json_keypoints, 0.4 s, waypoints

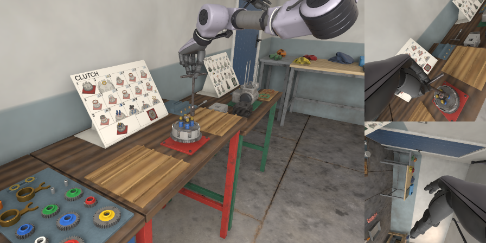R 642 -365 508, -59 -67 -45, 68 -71 16, 96, tips 15 -12 123, 26 105 124, 5 106 125, -16 106 122, -40 102 103. L 418 422 280, 0 0 -100, -99 14 0, 1, tips 15 -37 124, 21 -53 126, 5 -54 125, -12 -41 57, -27 -39 53. Base. Camera -246 1052 492, 69 -60 -40, -65 -76 2
{"right": {"points": [713.3, -284.4, 561.3, 602.8, -323.8, 498.1, 682.1, -406.3, 517.2], "thumb": [15.0, -12.1, 123.1], "index": [25.9, 105.4, 124.4], "middle": [5.0, 106.3, 125.3], "ring": [-16.1, 106.2, 121.7], "little": [-39.7, 102.0, 103.2]}, "left": {"points": [418.4, 421.8, 400.4, 407.9, 423.8, 280.4, 429.0, 420.7, 280.4], "thumb": [14.5, -37.3, 124.3], "index": [20.9, -53.0, 126.0], "middle": [5.0, -54.2, 125.1], "ring": [-11.6, -41.1, 57.4], "little": [-27.4, -38.8, 52.7]}, "base": [0.0, 0.0, 0.000]}

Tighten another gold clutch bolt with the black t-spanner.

{"right": {"points": [713.4, -284.3, 561.3, 602.9, -323.7, 498.0, 682.2, -406.2, 517.1], "thumb": [15.0, -12.0, 123.1]}, "left": {"points": [420.7, 417.1, 401.4, 410.5, 421.4, 281.5, 430.4, 419.8, 281.5], "thumb": [19.0, -68.8, 109.9], "index": [20.0, -35.6, 118.3], "middle": [5.0, -40.6, 117.7], "ring": [-11.6, -43.5, 55.6], "little": [-27.4, -39.7, 51.2]}, "base": [0.2, -0.1, 0.000]}
